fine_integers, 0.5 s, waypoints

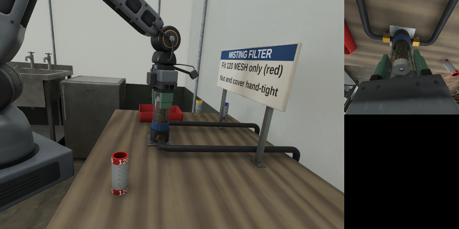R 406 -229 132, 0 0 -100, -55 -83 0, 53. Base. Camera -89 -548 264, 84 47 -28, 51 -86 8
40563,-22925,13167,30040,-9025,11,5318,0,0,0

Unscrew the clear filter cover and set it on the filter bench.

40522,-22991,13392,29935,9669,6,4200,22,0,0
